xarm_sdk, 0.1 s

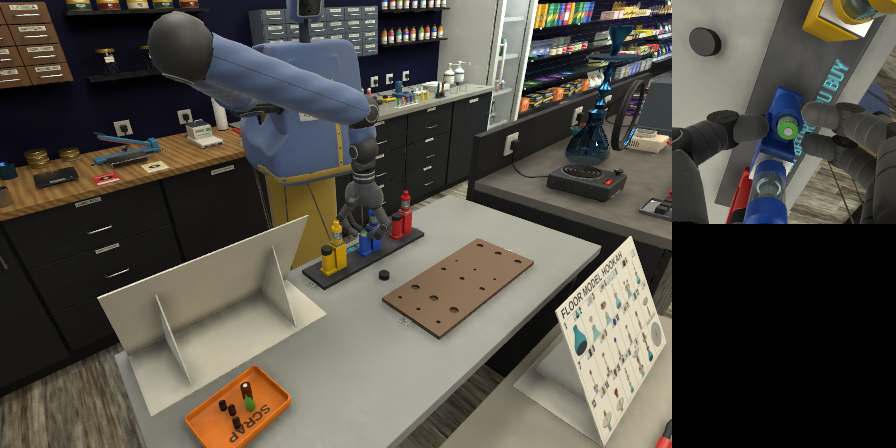R 554 -66 79, -1 0 -100, -85 -52 1, 28, tips 0 -25 159, 15 25 160, -15 27 160. Base. Camera 1379 -538 640, -80 37 -48, 44 89 -5
arm.set_servo_cartesian([554.0, -66.5, 79.1, 179.6, 0.1, -58.4])
arm.set_gripper_position(157)
arm.move_thumb(0.0, -24.8, 158.7)
arm.move_index(15.2, 24.6, 160.4)
arm.move_middle(-15.2, 26.9, 160.0)
base.move(0.0, 0.0, 0.0)

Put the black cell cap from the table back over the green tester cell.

arm.set_servo_cartesian([553.8, -66.4, 79.2, 179.6, 0.1, -58.4])
arm.set_gripper_position(137)
arm.move_index(15.2, 22.6, 160.0)
arm.move_middle(-15.2, 23.5, 159.8)
base.move(0.2, 0.0, 0.0)
